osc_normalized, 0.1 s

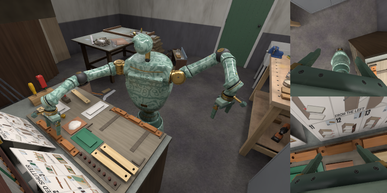R 658 -441 88, 25 -6 -97, -26 -97 0, 110. L 283 537 218, 0 0 -100, 70 -71 0, 110. Base. Camera 1039 313 827, -75 -26 -61, -34 94 1

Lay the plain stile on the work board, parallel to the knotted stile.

[0.000, 0.000, 0.000, 0.000, 0.000, 0.000, -1.00, 0.000, 0.000, 0.000, 0.000, 0.000, 0.000, -1.00, 0.000, 0.000, 0.000]
